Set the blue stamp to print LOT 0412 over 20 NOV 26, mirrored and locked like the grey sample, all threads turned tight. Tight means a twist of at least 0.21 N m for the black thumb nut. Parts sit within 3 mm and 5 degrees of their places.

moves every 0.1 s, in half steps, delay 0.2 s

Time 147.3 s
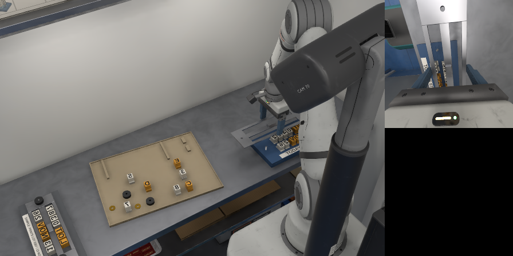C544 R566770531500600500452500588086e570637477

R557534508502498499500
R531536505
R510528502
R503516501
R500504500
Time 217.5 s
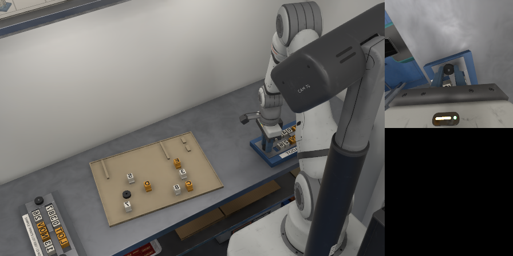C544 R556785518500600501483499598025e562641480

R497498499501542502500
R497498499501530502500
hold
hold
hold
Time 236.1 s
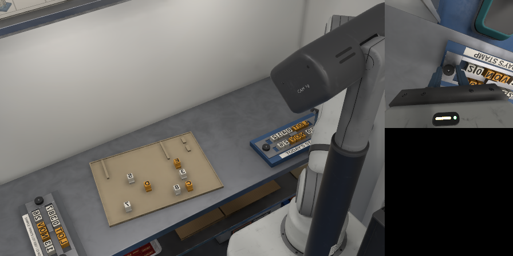C544 R609784549500600501458501409034e594656489

R500498500500398500500
R500500500500416500500
R500500500500444500500
R500500500500476500500
hold
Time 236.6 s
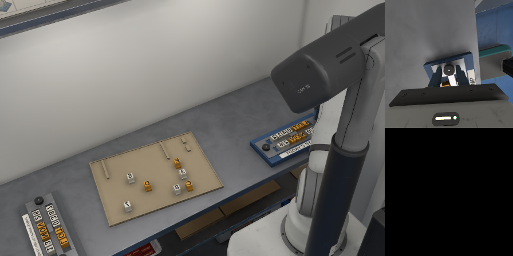C544 R609784549500600501540501409034e594656489

hold
R499500498500500500466
hold
hold
hold
hold
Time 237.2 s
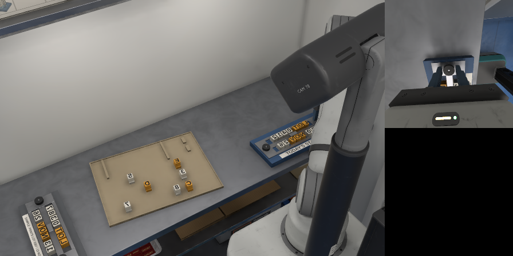C544 R608785549500600501550501414026e594656489

hold
R501500502500504500500
R501500502500526500500
R500500500500552500500
R500498500500578500500
R500498500500594500500
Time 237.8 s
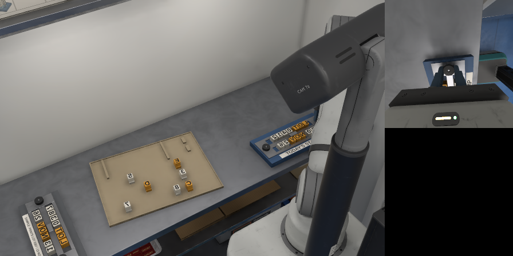C544 R608785549500600501538501408025e594656489

R500498500500600500500
R500498500500602500500
R502498499500604500500
R502498499500604500500
R501498497500602500500
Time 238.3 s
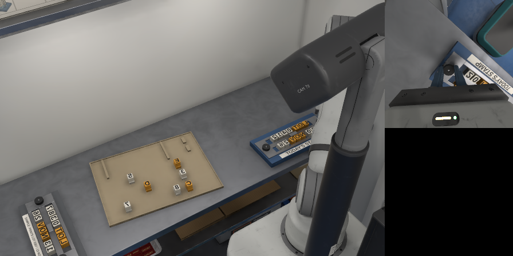C544 R608785549500600501452501412025e594656489

R501498497500602500500
R499498498500604500500
R499498498500604500500
R499498498500602500500
R499498498502602499500
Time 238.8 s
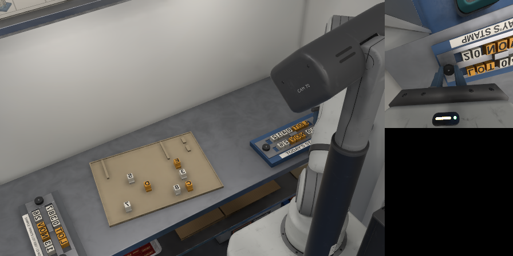C544 R609785549500600501400500491025e594656489

R498498496502602499500
R498498496500602500500
R496498497500604500500
R496498497500604500500
R497498499500602500500
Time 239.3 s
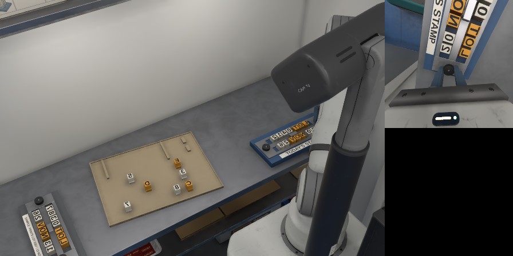C544 R609785549500600501435499576025e594656489

R497498499500602500500
R497498499500602500500
R496498500500602500500
R496498500502604499500
R496498500502604499500
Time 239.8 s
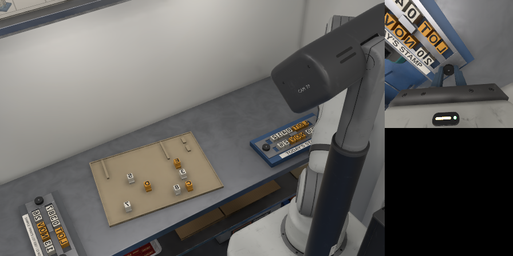C544 R609785549500600500526500596025e594656489

R496498502502602499500
R496498502502600499500
R496498502502586499500
R498498501502566499500
R498498501502536499500
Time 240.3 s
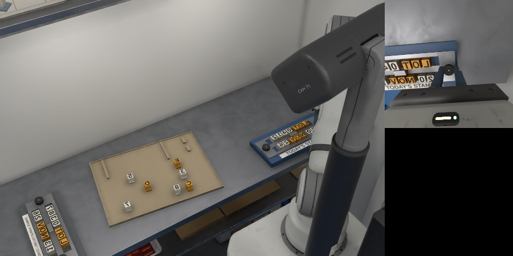C544 R609785548500600500591500542025e594656489

hold
hold
R499498503502500499510
R499498503502500499509
hold
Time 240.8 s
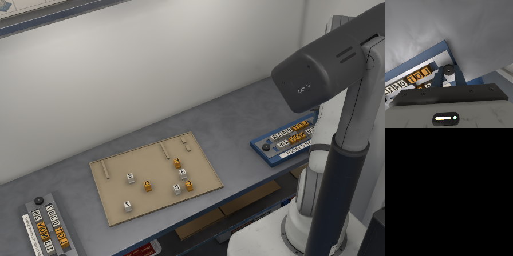C544 R609785548500600500599500512025e594656489

R498498501
R499500498500494500500
R500500500500472500500
R500500500500444500500
R500498500500418500500
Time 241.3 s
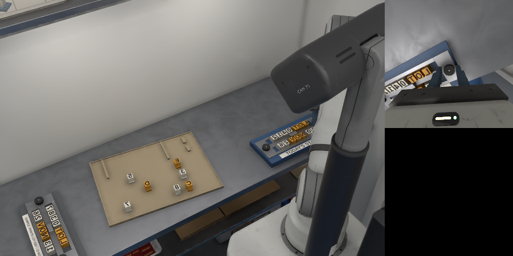C544 R608785549500600501598500521034e593656489

R500498500500400500500
R500500500500392500500
R500500500500390500500
R500500500499390498500
R502500499499390498500
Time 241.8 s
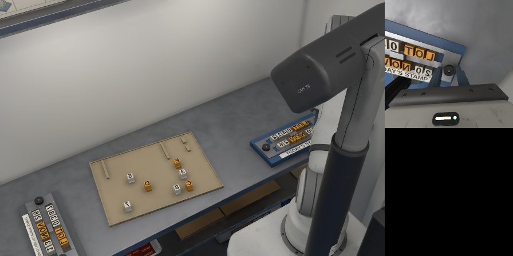C544 R608785549500600501543499590034e593656489

R500500500498388501500
R500500500498388501500
R500500500500390500500
R499498498500390500500
R500498500500390500500
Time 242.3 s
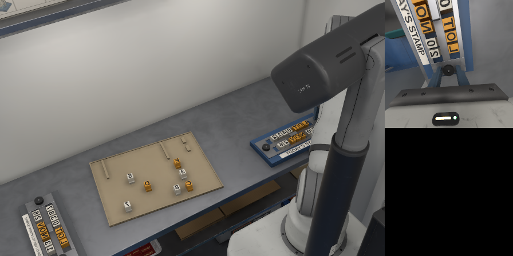C544 R608785549500600501444499583034e593656489

R500500500500390500500
R500500500499390498500
R500500500499390498500
R500500500500390500500
R502500499500388500500
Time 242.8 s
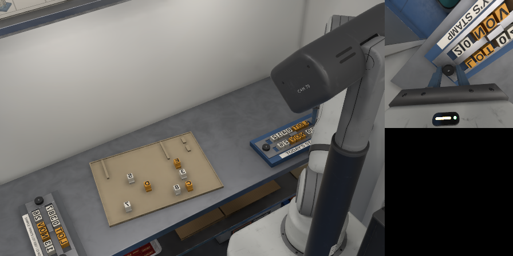C544 R608785549500600501400500493034e593656489

R502500499500388500500
R500498500499390498500
R500498500499390498500
R500500500500390500500
R500500500500390500500
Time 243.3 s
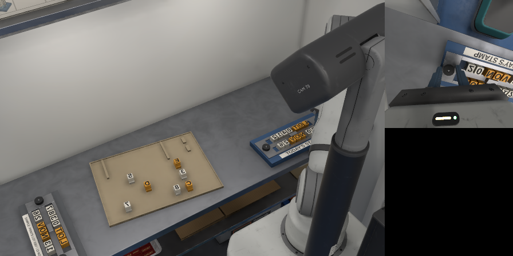C544 R609784549500600501456501410034e593656489

R500500500500390500500
R499500498499390498500
R500500500499392498500
R500498500500408500500
R500498500500430500500
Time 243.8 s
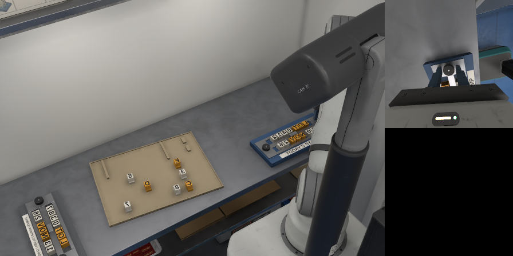C544 R609785549500600501554501416034e593656489

R500500500500460500500
hold
hold
hold
R500500500500500500466
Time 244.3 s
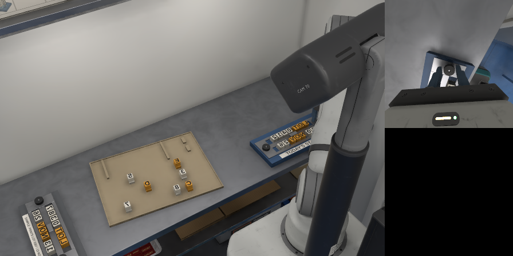C544 R608785549500600501579501439034e593656489

hold
hold
hold
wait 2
R498498501500516500500
R498498501500542500500
